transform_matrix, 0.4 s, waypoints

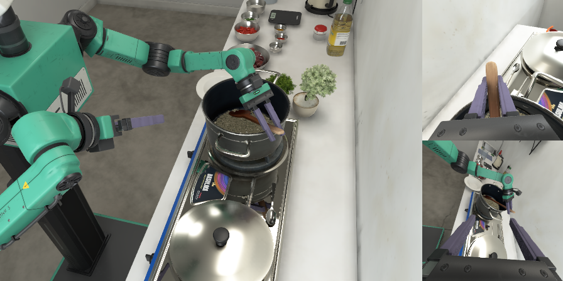R 386 -91 473, 32 78 -53, 90 -8 44, 80. L 658 131 275, 59 -47 -65, -72 -66 -18, 21. Camera 678 -569 988, -19 65 -73, 97 25 -3
right matrix: -0.301 0.897 0.324 0.386 0.616 -0.077 0.784 -0.091 0.728 0.436 -0.529 0.473; gripper: 0.080
left matrix: 0.351 -0.725 0.593 0.658 -0.582 -0.665 -0.468 0.131 0.734 -0.181 -0.655 0.275; gripper: 0.021

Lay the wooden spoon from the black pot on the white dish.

right matrix: -0.302 0.896 0.325 0.386 0.616 -0.077 0.784 -0.091 0.728 0.437 -0.529 0.473
left matrix: 0.353 -0.725 0.592 0.661 -0.586 -0.664 -0.464 0.125 0.729 -0.183 -0.659 0.315; gripper: 0.001
